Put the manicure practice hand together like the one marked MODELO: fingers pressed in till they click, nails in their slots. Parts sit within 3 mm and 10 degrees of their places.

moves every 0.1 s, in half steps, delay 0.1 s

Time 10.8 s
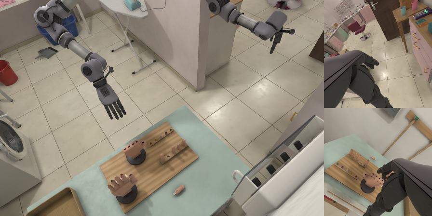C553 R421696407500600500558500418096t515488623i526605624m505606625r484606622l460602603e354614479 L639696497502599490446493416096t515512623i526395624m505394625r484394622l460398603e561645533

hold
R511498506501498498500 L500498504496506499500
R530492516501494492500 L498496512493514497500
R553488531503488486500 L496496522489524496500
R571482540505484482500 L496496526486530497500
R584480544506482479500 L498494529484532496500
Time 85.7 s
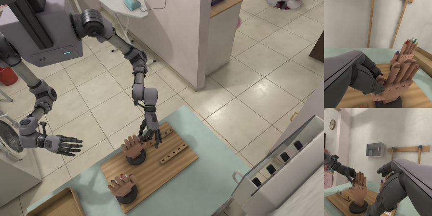C553 R371711369576561522562442447096t515488623i526605624m505606625r484606622l460602603e304710447 L448728380442571459443501582013t513468626i522440627m505439628r481367608l456378585e441700499

L497502501503504493500
L499502502502502494500
hold
L500508500
L500514500
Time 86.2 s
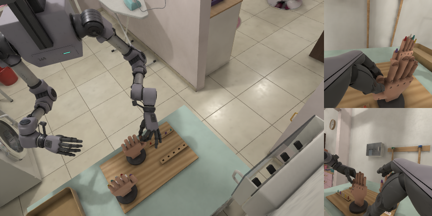C553 R371711369576561522562442447096t515488623i526605624m505606625r484606622l460602603e304710447 L448729380446575462445502584013t513468626i522440627m505439628r481367608l456378585e440700498

L500512500
hold
hold
hold
L499510502
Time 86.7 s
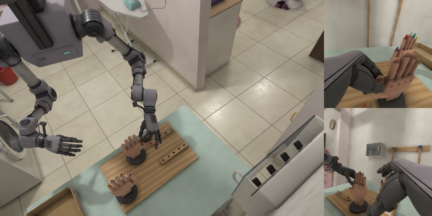C553 R371711369576561522562442447096t515488623i526605624m505606625r484606622l460602603e304710447 L448731380445575462445502584013t513468626i522440627m505439628r481367608l456378585e439701498

L497522503
L496528505
L495532507500500500500
L495530509
L495528509
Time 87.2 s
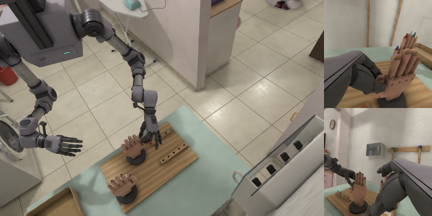C553 R372711369576561522562442447096t515488623i526605624m505606625r484606622l460602603e304710447 L448733380446574461445504584013t515468627i522440627m505440628r481367608l456378585e437701498

hold
L495526509
L495518507
L499510504
hold
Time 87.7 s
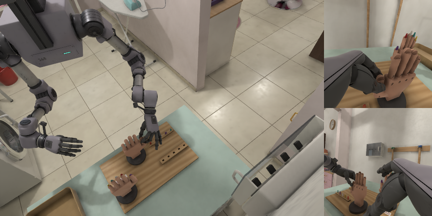C553 R372711369576561522562442447096t515488623i526605624m505606625r484606622l460602603e304710447 L448733380446574461445504584013t515468626i522440627m505440628r481367608l456378585e437701499

hold
hold
Lt509519499i501489501m500487501r499489489
Lt515523497m500485502
Lt518521496i501490500m500480504
Lt503512498i501493499m500481502
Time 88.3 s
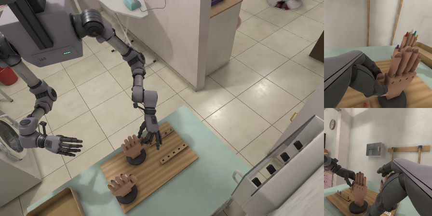C553 R371711369576561522562442447096t515488623i526605624m505606625r484606622l460602603e304711447 L447734380445575462445502584033t523479626i522433628m505431628r480358600l456378585e437702498

L501498498t493497501i500497499m500485499
Lt490491501i500500498m500488497
Lt494490501m500488497
Lm500486496
Lt499497500
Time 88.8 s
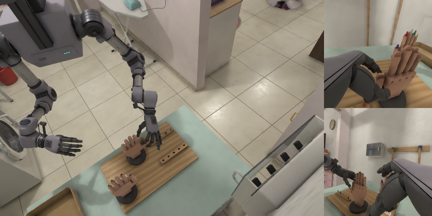C553 R371711369576561522562442447096t515488623i526605624m505606625r484606622l460602603e304710447 L447734380445575462445502584049t521482625i523429626m505406628r480356598l456378585e437702498

hold
Lt500499500
hold
L502496501
L507480505
L517468513
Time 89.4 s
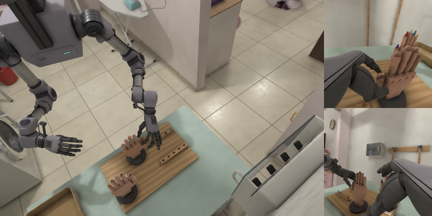C553 R371711369576561522562442447096t515488623i526605624m505606625r484606622l460602603e304710447 L447734380445575462445502584051t520479625i523429626m505396625r480356598l456378585e437702498

L539486528
L559514542
L569536550501500503500
L570546552
L570552552502498501500
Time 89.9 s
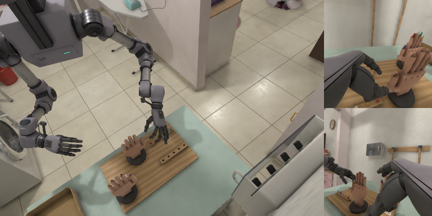C553 R371711369576561522562442447096t515488623i526605624m505606625r484606622l460602603e304710447 L459734388445575462445502584051t520479625i523429626m505396625r480356598l456378585e452690507

L572554553502498501500
L573552551
L569550550
L567550549502498501500
L557548541
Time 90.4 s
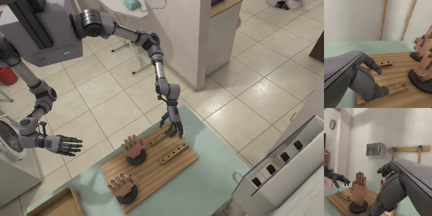C553 R371711369576561522562442447096t515488623i526605624m505606625r484606622l460602603e304710447 L478748402445574462445501583051t520479625i523429626m505396625r480356598l456378585e463678509

L534546524
L508540507
L496526500
hold
hold
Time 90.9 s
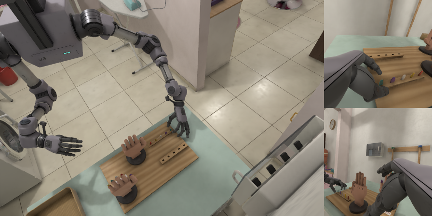C553 R371711369576561522562442447096t515488623i526605624m505606625r484606622l460602603e304710447 L485759408445574462444500583051t520479625i523429626m505396625r480356597l456378585e463681505

hold
Lt500492500i499507500
Lt499487500i499506500
Lt499486500i499506500
Lt500487499i499506500
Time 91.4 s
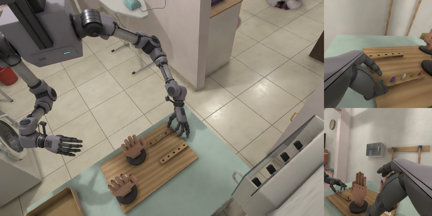C553 R371711369576561522562442447096t515488623i526605624m505606625r484606622l460602603e304710447 L486759408445575463444500583042t520472625i522434626m505396625r480356597l456378585e463681505

Li499506500
Li499506500
Li499507499
Li499507498
hold
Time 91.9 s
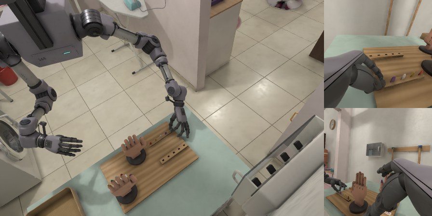C553 R371711369576561522562442447096t515488623i526605624m505606625r484606622l460602603e304710447 L485759408445575463444500583025t520460624i521443626m505396625r480356597l456378585e463681505

Lt501497498i499506498
Lt501498499i499508498
Lt501499499
L500496500t500497498i499508497
L496478499
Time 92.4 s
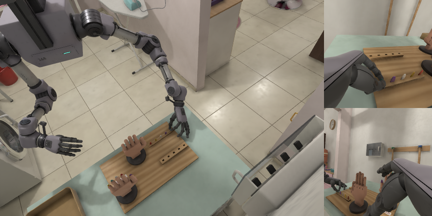C553 R371711369576561522562442447096t515488623i526605624m505606625r484606622l460602603e304710447 L485759408445575463444500583025t520462624i521448624m505396625r480356597l456378585e463681505

L489458496499500502500t501492497i500505497
L466446487499500504500
L441440475498498506500
L424436469496498505500
L420436468495498507500
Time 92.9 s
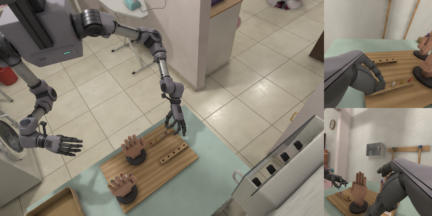C553 R372711369576561522562442447096t515488623i526605624m505606625r484606622l460602603e304710447 L479748405443573462443499582024t520461623i521448624m505396625r480356597l456378585e465675511

L422436468495498507500
L422436468495498507500
L425436467495498507500
L425434465495498507500
L429436460495498507500
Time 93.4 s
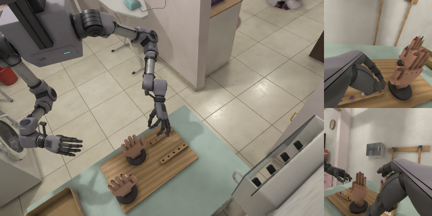C553 R371711369576561522562442447096t515488623i526605624m505606625r484606622l460602603e304710447 L457730396440569458442499581024t520461623i521448624m505396625r480356597l456378585e459679516

L435436452495498507500
L440436443495498507500
L446436439495500507500
L449438436495500507500
L455446438496500505500
